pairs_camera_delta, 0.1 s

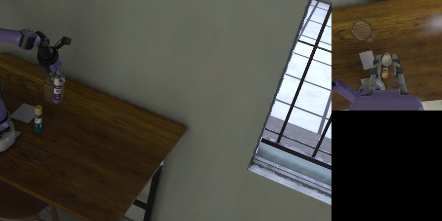R -378 -111 1685, 6 54 84, 86 40 -32, 23. Camera 1134, 17 -80 -57

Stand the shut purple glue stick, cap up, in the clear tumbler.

position x=-9 y=-30 z=+25 rotation rx=+1.9 ry=-6.7 rz=-5.0 grip=-22
